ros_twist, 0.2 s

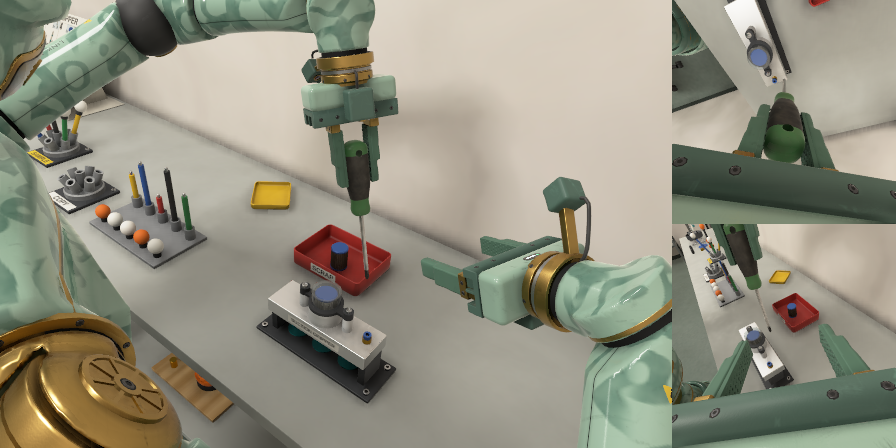R 485 -240 277, 25 87 -41, 97 -25 6, 75. L 484 -64 307, -2 -27 -96, 92 -38 9, 32. Base. Camera 80 -455 614, 57 60 -57, 75 -66 5

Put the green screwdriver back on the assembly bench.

right_twist: {linear: {x: 0.103, y: 0.043, z: 0.015}, angular: {x: 0.55, y: -0.33, z: 0.15}}
right_gripper: {position: 0.075}
left_twist: {linear: {x: 0.129, y: -0.072, z: -0.013}, angular: {x: -0.62, y: 0.04, z: 0.25}}
left_gripper: {position: 0.022}
cmd_vel: {linear: {x: 0.000, y: 0.000}, angular: {z: 0.00}}
